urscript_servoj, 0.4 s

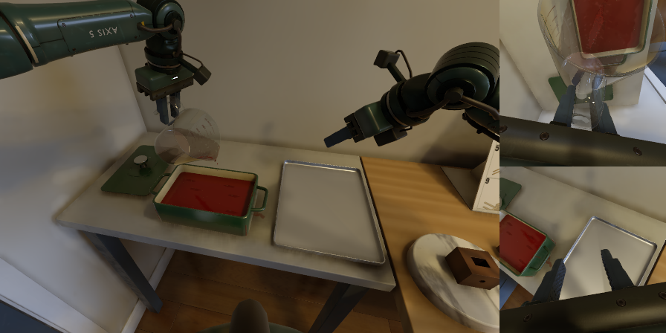R joints 73 58 -55 118 -107 76 26, 508 -192 1019, 56 32 -76, 50 -86 0, 53. L joints 111 22 -106 64 -83 92 -85, 600 192 1021, 14 19 -97, -83 56 -1, 22. Torso joints 331. Base. Head 0 40. Camera 115 0 1268, 77 0 -64, 0 -100 0
servoj([1.2672, 1.0048, -0.9514, 2.0520, -1.8590, 1.3306, 0.4458]) # right
rq_move(133) # right
servoj([1.9416, 0.3819, -1.8575, 1.1112, -1.4424, 1.6133, -1.4909]) # left
rq_move(204) # left
set_torso([0.331])
set_base([0.000, 0.000, 0.0000])
set_head([-0.0008, 0.6972])

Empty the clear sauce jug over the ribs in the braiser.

servoj([1.8459, 0.3673, -1.7565, 0.8320, -1.2683, 1.6720, -1.6838]) # left
rq_move(253) # left
